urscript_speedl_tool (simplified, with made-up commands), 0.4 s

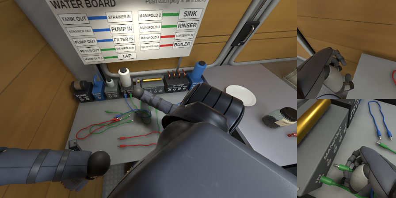R -21 664 487, -31 87 39, 95 28 13, 2, tips 17 34 106, 18 57 108, 7 45 63, -10 43 56, -22 42 51. L -311 540 10, -38 87 33, 65 0 76, 14, tips 18 -26 106, 17 -67 107, 6 -44 75, -10 -40 66, -21 -39 60. Base. Head -49 54. Camera 702, 0 81 58, 100 0 0

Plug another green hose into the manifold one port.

right: speedl(in_tool([0.013, 0.000, 0.007, -0.05, -0.04, 0.09]), a=5)
right: rq_move(255)
right: set_thumb([0.000, 0.000, 0.000])
right: set_index([0.000, 0.000, 0.000])
right: set_middle([0.000, 0.000, 0.000])
right: set_ring([0.000, 0.000, 0.000])
right: set_little([0.000, 0.000, 0.000])
left: speedl(in_tool([0.000, 0.000, 0.000, 0.00, 0.00, 0.00]), a=5)
left: rq_move(217)
left: set_thumb([0.000, 0.000, 0.000])
left: set_index([0.000, 0.000, 0.000])
left: set_middle([0.000, 0.000, 0.000])
left: set_ring([0.000, 0.000, 0.000])
left: set_little([0.000, 0.000, 0.000])
set_base([0.000, 0.000, 0.000])
set_head([0.00, 0.00])
